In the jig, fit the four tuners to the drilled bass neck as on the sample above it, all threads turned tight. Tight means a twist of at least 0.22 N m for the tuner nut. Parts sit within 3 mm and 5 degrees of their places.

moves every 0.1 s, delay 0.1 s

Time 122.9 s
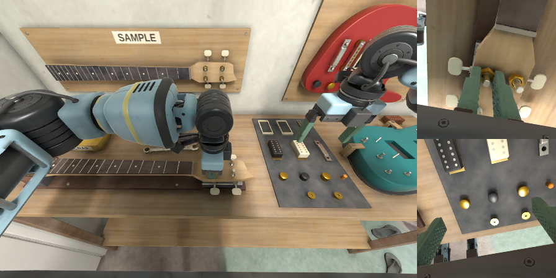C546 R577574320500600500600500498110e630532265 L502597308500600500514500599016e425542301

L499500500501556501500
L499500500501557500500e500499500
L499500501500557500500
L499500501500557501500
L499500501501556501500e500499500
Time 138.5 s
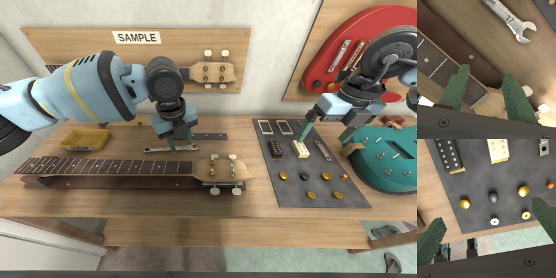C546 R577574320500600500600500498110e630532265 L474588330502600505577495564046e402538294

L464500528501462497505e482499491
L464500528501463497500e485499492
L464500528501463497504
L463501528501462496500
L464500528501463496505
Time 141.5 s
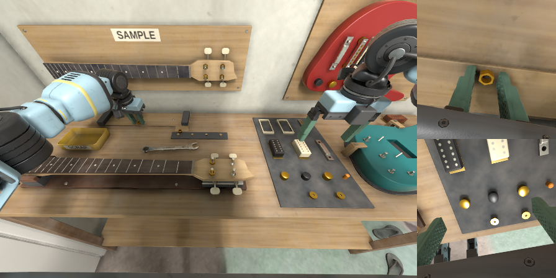C546 R577572319500600500600500498110e630532265 L419609380502599517401500511028e406550295

L500502500500500500472
hold
hold
hold
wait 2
L499492500
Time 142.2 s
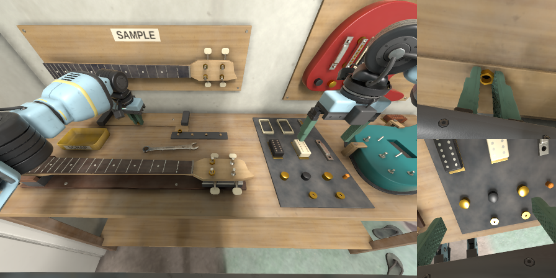C546 R577572319500600500600500498110e630532265 L420609380502599517401500511016e406550295

L499480499
L501464495
L504455490
L515459484e485479493
L530471478e486483492
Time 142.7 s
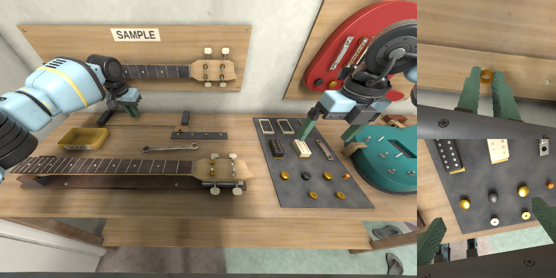C546 R577571319500600500600500498110e630532265 L420596378502598517401500511016e402544294

L543481472499497500500
L550487468499493500500
L554492467498487499500
L555496467498481499500e512497506
L556499466498477499500e519495509
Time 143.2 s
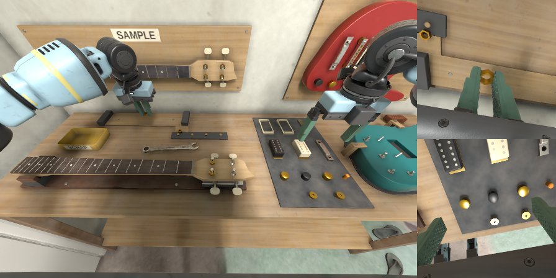C546 R577572319500600500600500498110e630532265 L443585363500599517400500500016e398539292

L555499466498475499500e523495510
L554499466498474499500e528496511
L555501466499474500500
L555498467500474500500
L554500466499473500500
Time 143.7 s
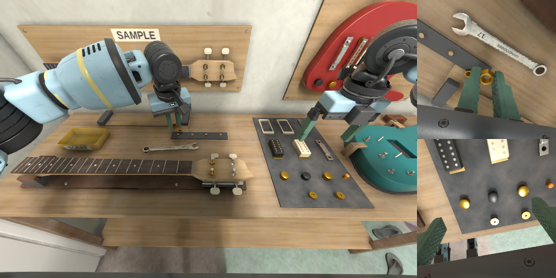C546 R577572319500600500600500498110e630532265 L473585345494599513410500455016e412537297

L554500466500473500500e544496508
L554500467501474501500
L553499467501475501500
L551500469501476500500
L542501474501479500500e540494497
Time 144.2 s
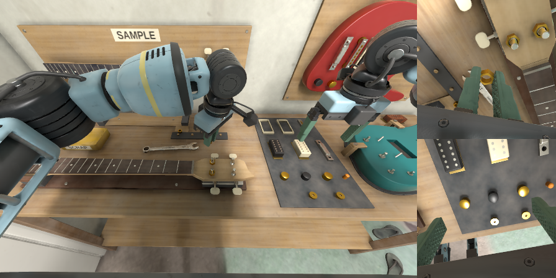C546 R577572319500600500600500498110e630532265 L505584325486599508446499416016e441536301

L532503479501484501500e533486495
L519507488501490500500e520494497
L509512495500495500500e509504499
L502509499
hold
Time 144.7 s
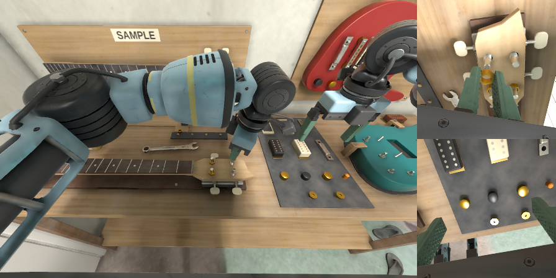C546 R577572319500600500600500498110e630532265 L518587317484598506465500406016e451534299

L500500500
hold
hold
L501502500
L502504499
L501506499
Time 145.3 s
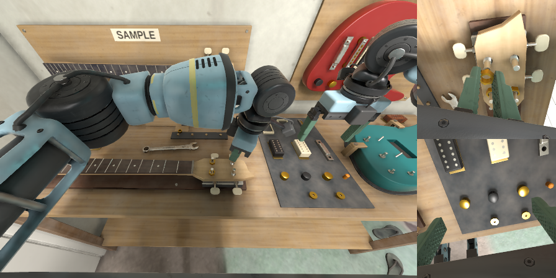C546 R577572319500600500600500498110e630532265 L518588317484598506465499406016e452534299

L500506500
L500506500
L500505500
L500506500
L500506500
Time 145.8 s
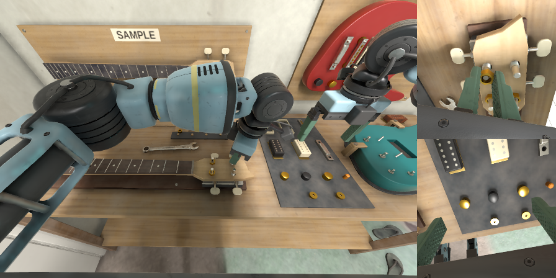C546 R577572319500600500600500498110e630532265 L518591317484598505465499406016e452536299

L500506500
L500506500
L500506500
L500505500
hold
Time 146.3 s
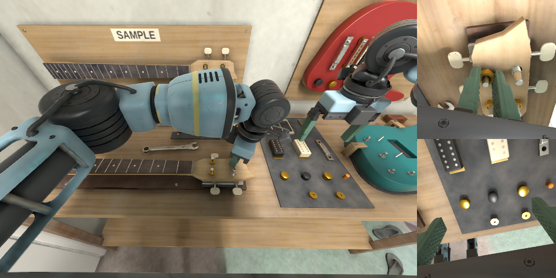C546 R577572319500600500600500498110e630532265 L518595317483598506465500406016e452538300

hold
L500502499499525500500
L500501499499550500500e489497502
L500501499499559500500
L500500499499559501500e483498502
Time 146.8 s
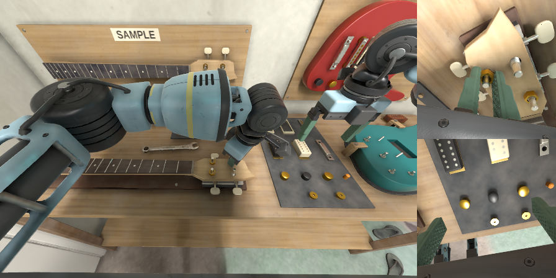C546 R577571319500600500600500498110e630532265 L518594317490598514419500441016e448537300

L500500499500560501500
L500500499500560501500e481498501
L500500499499557501500
L500500499499554501500
L500500499500553501500
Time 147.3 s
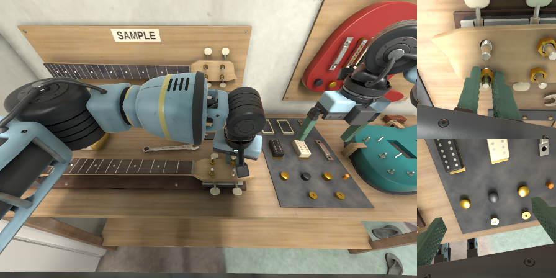C546 R577572319500600500600500498110e630532265 L518595317506598516406500535016e439537301

L500500499500553501500e487503500
L500500500500551501500
L500500500500550501500
L500500500500550501500
L500500500500550500500e500504500
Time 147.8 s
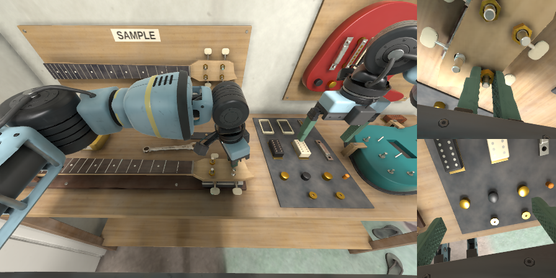C546 R577572319500600500600500498110e630532265 L518595317517598503485500599016e433542301

L500500500500550500500
L500500500501550500500
L500500500501551500500
L500500500501553500500e513501500
L500500500501553500500
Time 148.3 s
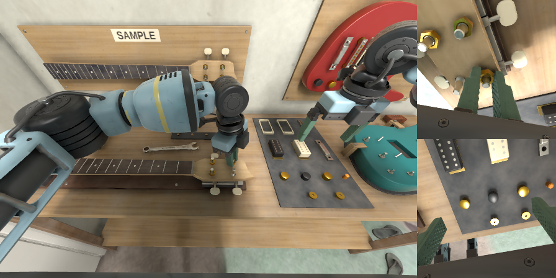C546 R577572319500600500600500498110e630532265 L518595317513598487572500569016e438544301

L501500500501554500500
L501500500500555500500e520499499
L501500500500556500500
L501500500500558500500
L501500500500559499500e515496497
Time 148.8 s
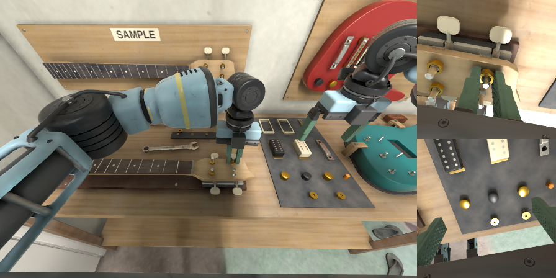C546 R577571319500600500600500498110e630532265 L518595317497598482599500483016e446543300

L501500500500560499500
L501500500500554500510
L501500500500532500508
L501500500500511499500
hold
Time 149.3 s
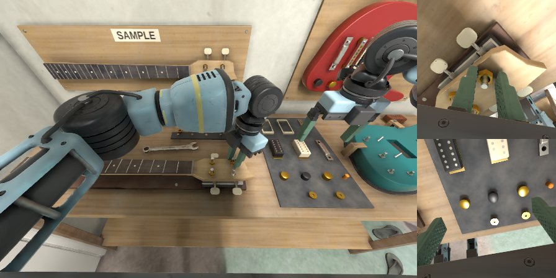C546 R577572319500600500600500498110e629532265 L518595317485598490553500415024e453542299

L499500500500495499500
L500500500501475499500e494499501
L500500500501455499500
L499500501501446499500e487501503
L499501501502445499500
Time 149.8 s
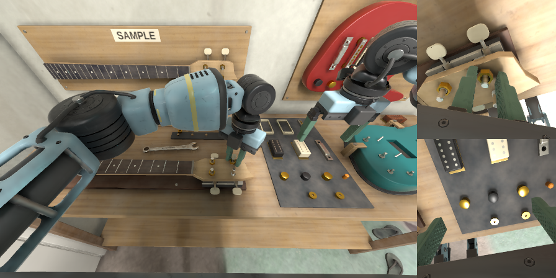C546 R577572319500600500600500498110e630532265 L518595317492599486585499447024e451543300

L500500500502445499500
L500499499502445499500e484500502
L499500500502445500500
L500500500501446501500
L500500500501446501500e489496500
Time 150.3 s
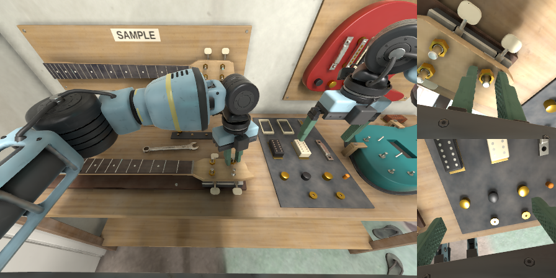C546 R577572319500600500600500498110e630532265 L518595317507599490584499554024e440543301

L500500500501447501500
L500500500501448501500
L500501499500448501500e496494500
L500499500500447502500
L500499500500446502500
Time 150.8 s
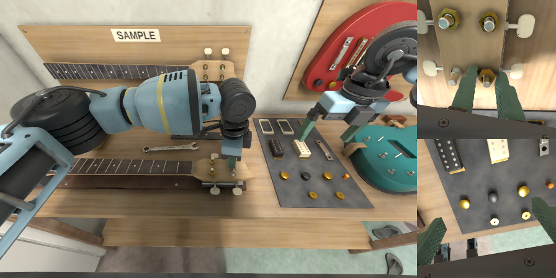C546 R577572319500600500600500498110e630532265 L518595317510600500511499599024e438541301

L500500499500445502500e505495500
L500500500499445501500
L500500500499445501500e506494499
L500500500498445501500
L500500500498445500500
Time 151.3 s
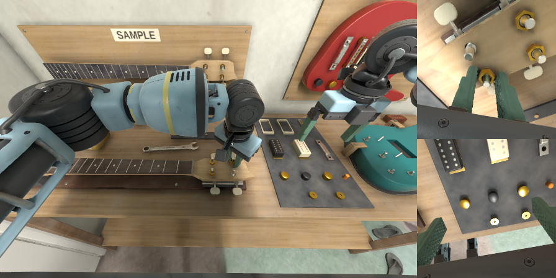C546 R577572320500600500600500498110e630532265 L518595317503600505420499560024e440538301

L500501500498445500500e507499500
L500500500498445500500
L500499500499446500500
L500499500499446499500e504497500
L500500500499445499500
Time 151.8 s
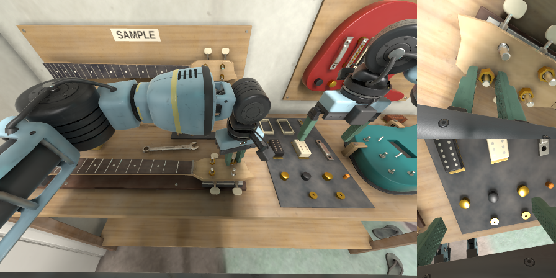C546 R577571319500600500600500498110e630532265 L518595317498600502407499463024e443537301

L500500500499445498500
L501500500499448498476e499500500
L500500500499466499500
L500500500500487499500
hold
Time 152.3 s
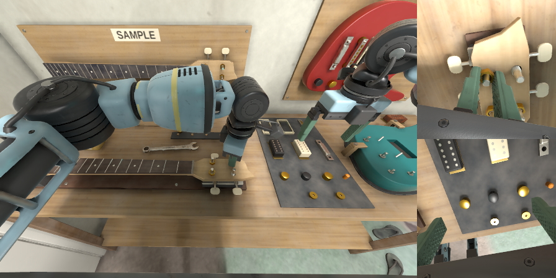C546 R577572319500600500600500498110e630532265 L518595317500600500464499407016e443537301

L500500500500502500500
L500500500500521500500
L500500500500544500500e500500500
L500500500500555500500
L500500500500556501500
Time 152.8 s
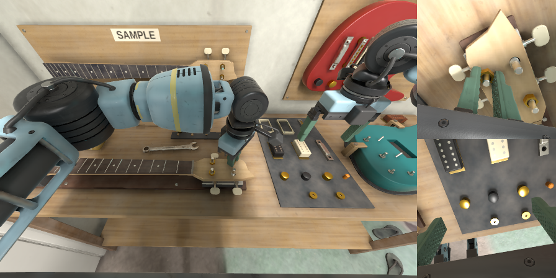C546 R577572319500600500600500498110e630532265 L518595317500600500429500430016e443537301

L500500500500557501500e501502500
L500500500500559500500
L500500500500559500500e499500500
L500500500500559501500
L500500500500559501500
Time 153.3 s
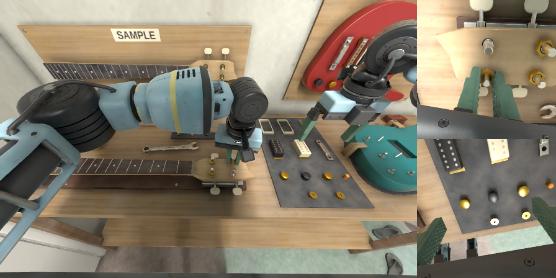C546 R577572319500600500600500498110e630532265 L518595317500600500405500531016e443538301

L500500500500558500500e499500500
L500501500500556500500
L501500500500556501500
L501500500500557501500
L501501500500556500500e499499500
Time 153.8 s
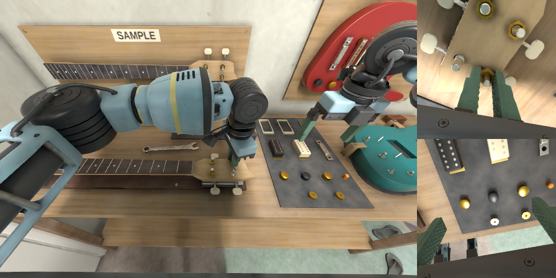C546 R577572319500600500600500498110e630532265 L518595317500600500482500598016e443540301

L501501500500557500500
L501500500500557500500
L501500500500557500500
L501501499500557500500e499500500
L501500499500556500500
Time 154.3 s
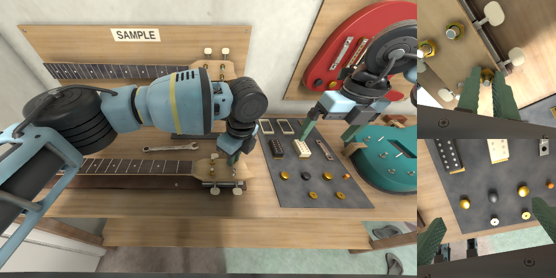C546 R577572319500600500600500498110e630532265 L518595317500600500577500563016e443540301

L501500499500557500500
L501501499500557500500e500500500
L500501499500557500500
L500500499500556500500
L500501499500557500500e500501500
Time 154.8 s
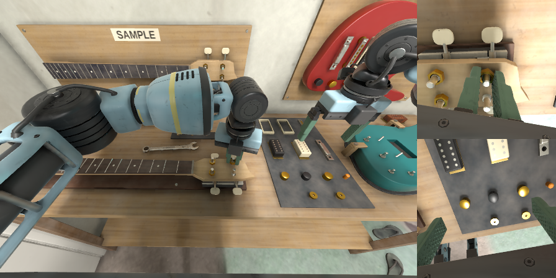C546 R577571319500600500600500498110e630532265 L518595317500600500593500463016e443540301

L500501499500554500500
L500500499500536500500
hold
hold
hold
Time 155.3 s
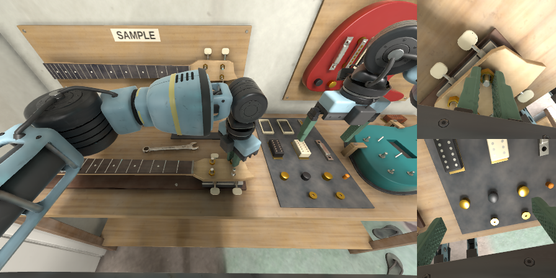C546 R577572319500600500600500498110e630532265 L518595317500600500553500415016e443541301

L500500499500500500510
L500500499499500500508
hold
L500500501500500500500
L500500501501489500500
